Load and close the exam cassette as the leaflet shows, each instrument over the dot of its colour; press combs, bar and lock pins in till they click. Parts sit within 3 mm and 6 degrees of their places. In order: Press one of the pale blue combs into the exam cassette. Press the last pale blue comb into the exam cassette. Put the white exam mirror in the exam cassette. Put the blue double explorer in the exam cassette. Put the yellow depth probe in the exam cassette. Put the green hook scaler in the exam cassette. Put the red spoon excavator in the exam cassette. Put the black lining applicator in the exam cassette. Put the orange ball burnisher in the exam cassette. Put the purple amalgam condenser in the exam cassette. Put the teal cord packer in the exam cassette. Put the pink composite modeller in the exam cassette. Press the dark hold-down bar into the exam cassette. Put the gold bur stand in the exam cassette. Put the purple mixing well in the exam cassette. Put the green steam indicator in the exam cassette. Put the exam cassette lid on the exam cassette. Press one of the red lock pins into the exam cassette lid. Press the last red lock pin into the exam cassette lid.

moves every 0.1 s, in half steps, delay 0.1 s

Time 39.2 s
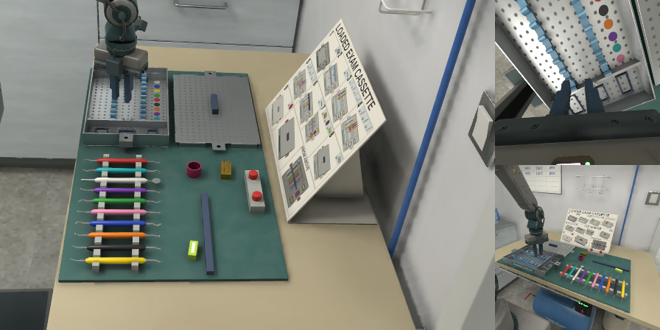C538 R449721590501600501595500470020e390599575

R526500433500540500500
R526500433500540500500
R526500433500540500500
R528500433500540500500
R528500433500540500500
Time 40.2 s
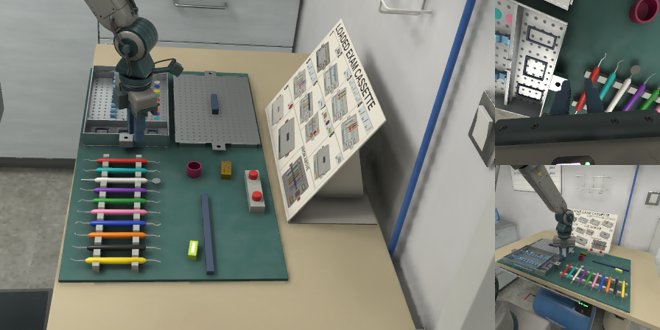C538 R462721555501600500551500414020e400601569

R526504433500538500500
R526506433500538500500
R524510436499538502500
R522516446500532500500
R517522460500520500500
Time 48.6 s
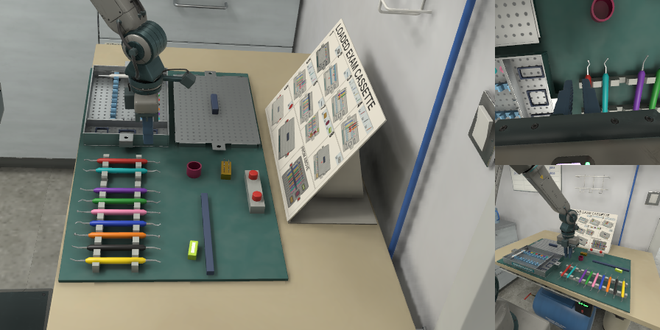C538 R469721552505600501513500401013e403604572

R515500387498500504500e537510460
R514500389e537512456
R514500389e537514451
R512502392499502502500
R511504399
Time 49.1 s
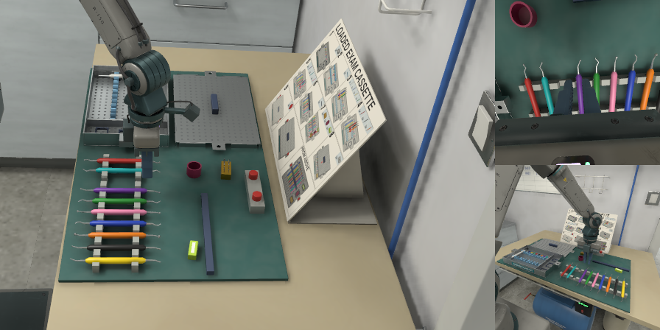C538 R472721523503600501513500401013e413606560

R512508410499500502500
R509512422
R506516441499500502500
R504520460
R504518478
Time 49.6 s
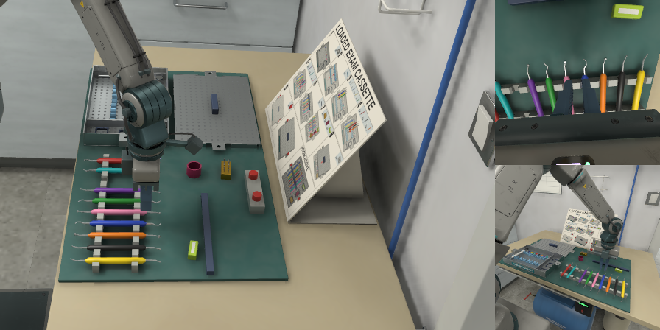C538 R474724504501600500512500401013e421612549

R503510490
hold
hold
R500512500500500500507
R500524500
R500528500
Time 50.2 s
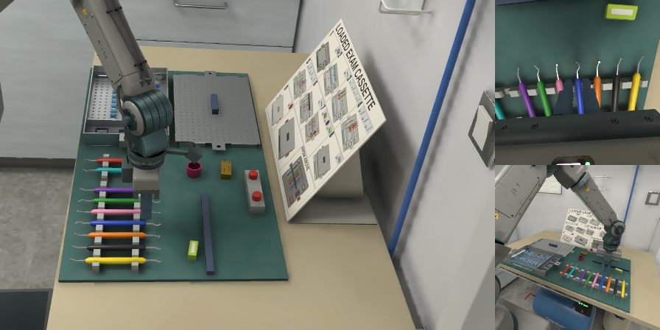C538 R475726501501600500512500401013e423614547

R498524499
R498518499
R500514500
R502508501
hold
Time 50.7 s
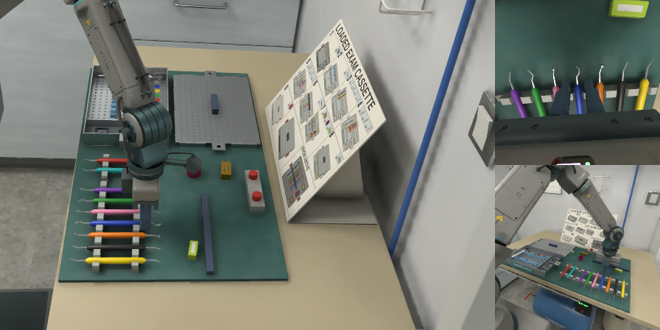C538 R475733501501600500512500401020e426616546

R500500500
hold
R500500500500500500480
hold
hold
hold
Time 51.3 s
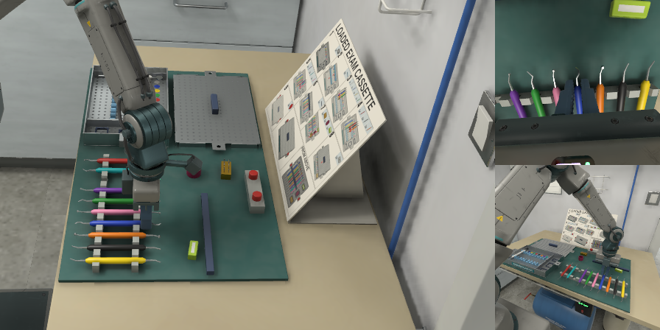C538 R475733501501600500512500401010e426617546

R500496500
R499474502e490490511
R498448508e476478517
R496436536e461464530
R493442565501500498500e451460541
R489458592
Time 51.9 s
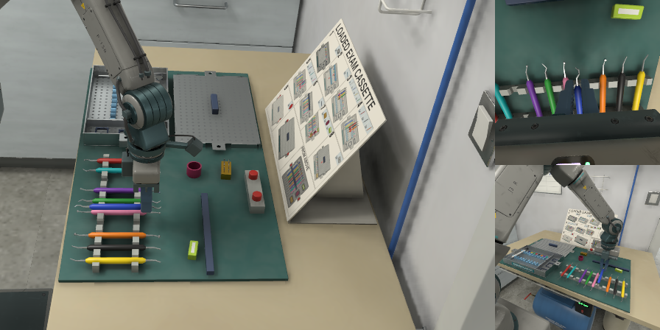C538 R474723506501600500512500401010e421612549

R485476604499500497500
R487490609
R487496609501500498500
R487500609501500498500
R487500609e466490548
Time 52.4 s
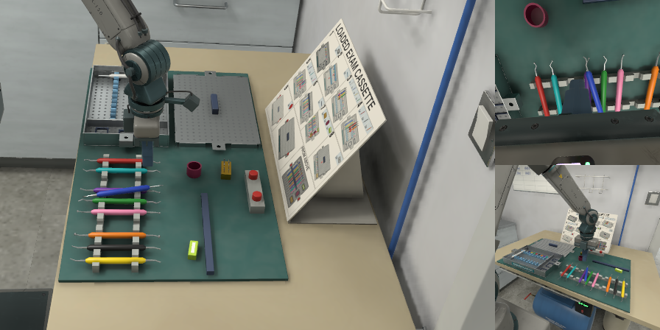C538 R471718533504600500512500401000e409605562

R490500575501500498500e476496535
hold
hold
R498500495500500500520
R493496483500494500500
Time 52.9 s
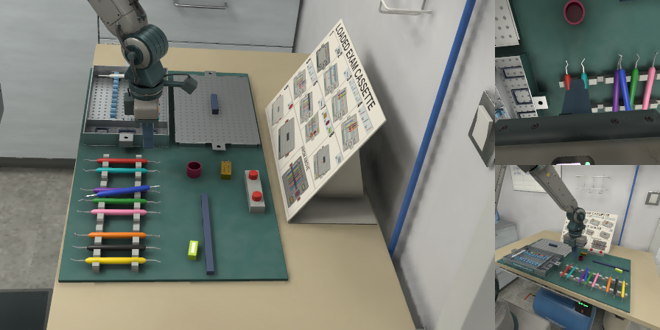C538 R470718545505600500512500401000e404603568

R485492462499488502500
R479492437501484503500
R475496428501482503500
R473502427499480502500
R476510431499482502500
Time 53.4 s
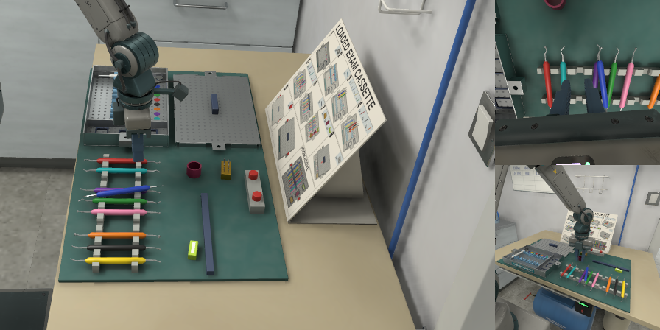C538 R465717532503600501524500403020e404601562

R481518442499484502500
R484526455501486503500
R489530472
R494530486500496500500
R498518495
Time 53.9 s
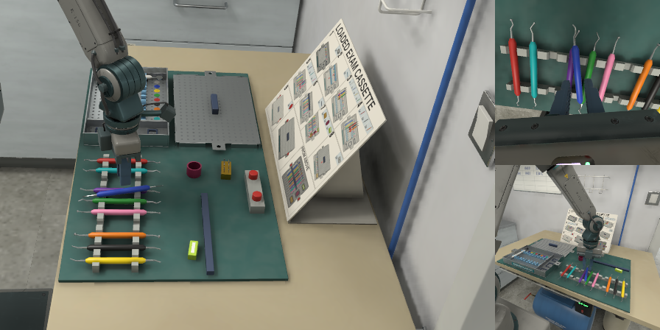C538 R461722521502600501535500406020e407602554

hold
R500500500
hold
R500502500
R500514500
R500526500499502502500
R500528500
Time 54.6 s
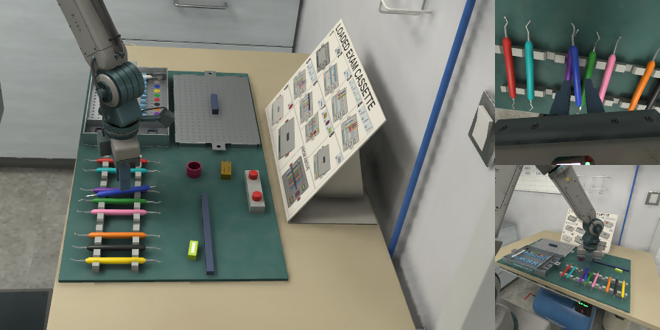C538 R461725520502600501536500407020e410603553

R500520500e514512507
R500512500
R499504502
hold
hold
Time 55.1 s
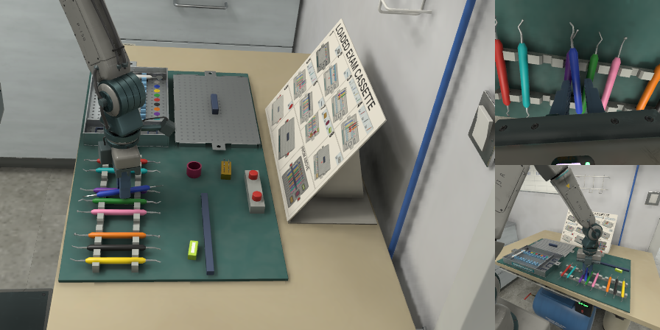C538 R461730520501600500535500406020e413606554

hold
R500500500498500499480
hold
hold
hold
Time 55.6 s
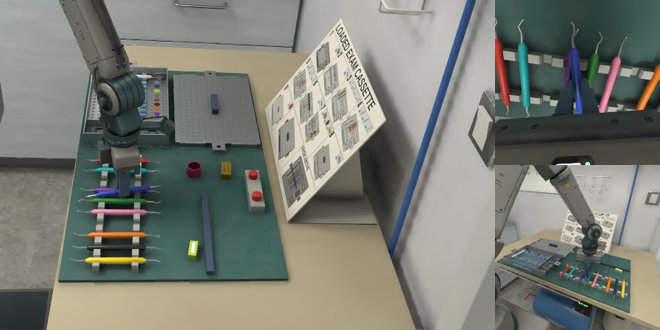C538 R461730520502600500535499406010e413606554

R500496500
R499480502
R498464504503500499500
R497466512514504502500
R494478522525510508500
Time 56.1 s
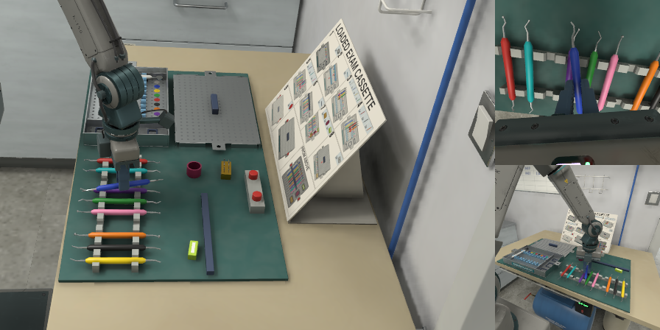C538 R460725521502600501535500406010e410604554

R494488526533512509500
R491492527535512510500
R489496528535512510500
R491498527535514510500
R495502524536514508500
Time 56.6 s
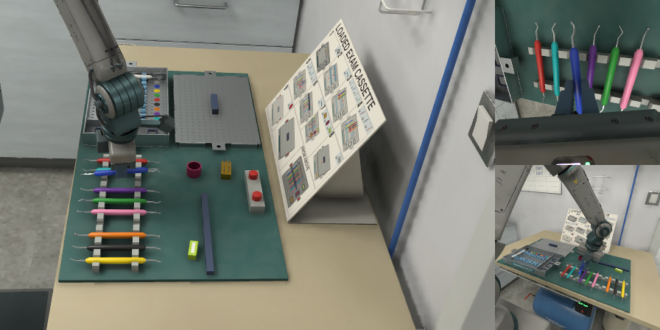C538 R458723528495595530524530407010e411604546

R495506520536512508500
R497512516536512508500
R499512511532512507500
R500510504522508506500
hold
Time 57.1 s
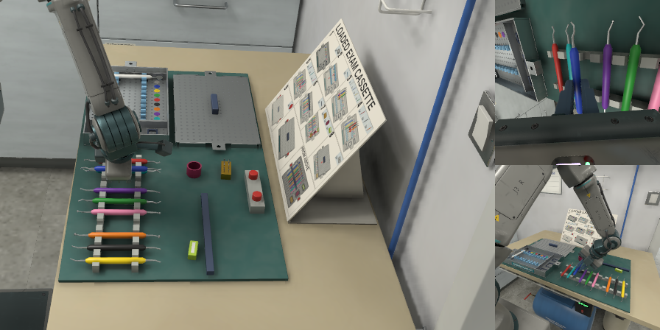C538 R457725532494582557511557419010e418610536

hold
hold
hold
hold
R500512500e509508504
R500526500e516514503
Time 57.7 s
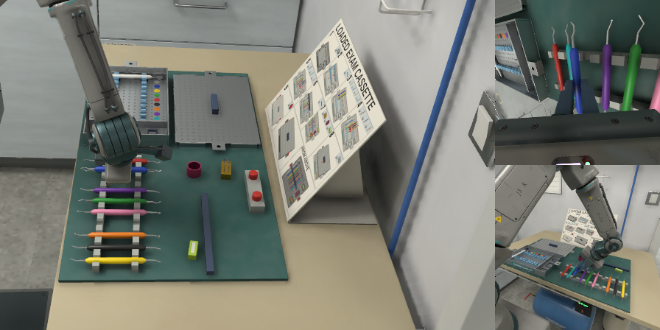C538 R457726532493581558510559420010e419611535

R500530500498500499500e518516500
R500526500
R498520499
R500516500
R500510500
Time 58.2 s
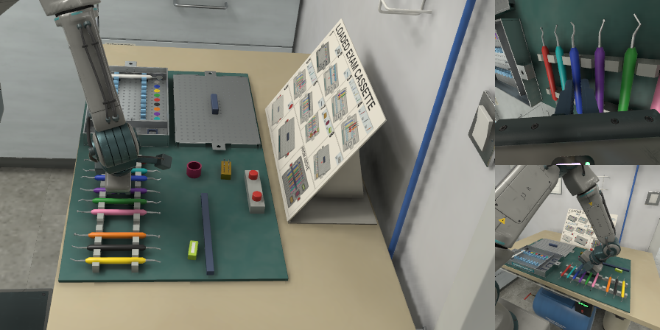C538 R457732532494581558510558419010e423614535

hold
hold
hold
R500500500500500500510
R500500500500500500506
hold
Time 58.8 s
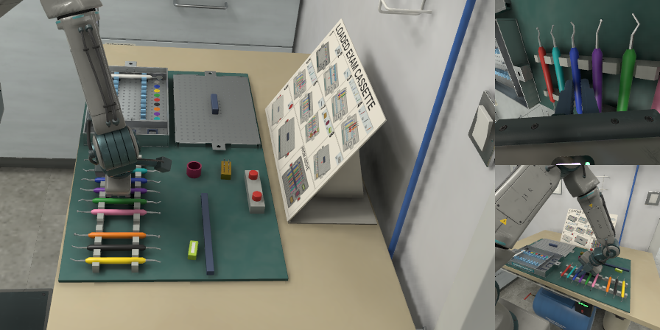C538 R457733532494581558510558419019e424615535

hold
R500496496
R500488491
R503484490492500498500
R502486496479500497500
